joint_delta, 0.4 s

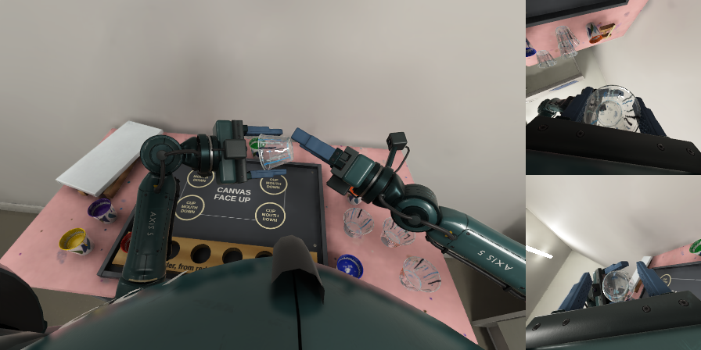R joints 27 51 -53 125 -104 -2 25, 431 -33 273, 52 84 13, 61 -26 -75, 76. L joints 9 0 -6 123 -119 79 102, 433 14 237, 37 -89 -25, 79 17 58, 69. Torso joints 477. Base. Head 6 50. Camera 106 8 555, 64 7 -77, 11 -99 0

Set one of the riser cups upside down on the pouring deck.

R415400569490442574475494 L500499501500502500500499 E500500
